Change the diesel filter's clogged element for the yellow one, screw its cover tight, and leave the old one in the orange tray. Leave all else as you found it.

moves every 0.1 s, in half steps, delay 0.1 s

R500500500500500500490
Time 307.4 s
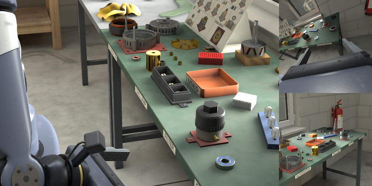C525 R499612412576536554553514416110e442514414

R505502512498500503500
R512504527494498506500
R522506551490498510500
R532510573484498516500
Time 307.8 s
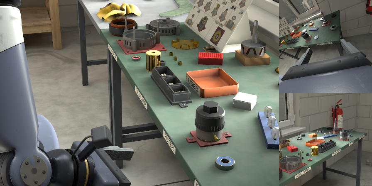C525 R501613416574540553553514416100e443513416

R538512588482496520500
R540514593481496522500
R540514593481496522500
R540512593481496522500
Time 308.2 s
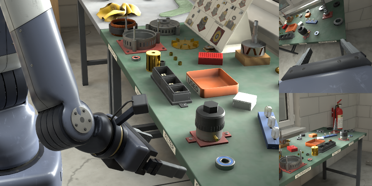C525 R508615432567556549553511416100e447507432

R540512596480496523500
R539512595481496522500
R540512593481494522500
R540512593481494522500
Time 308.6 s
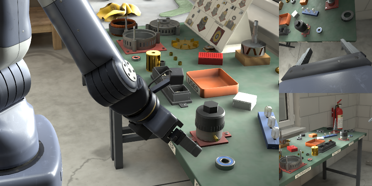C525 R518619455552575541555507417100e448503449

R541510591481496522500
R539510590481496522500
R540510593481496522500
R538510592481496522500
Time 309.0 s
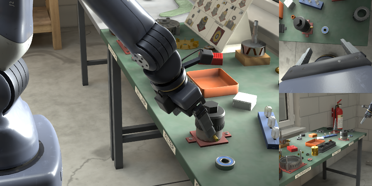C525 R527622475537588530557504418100e453503459

R538510592481496522500
R537510589483496522500
R539510590480496523500
R538510588481496522500
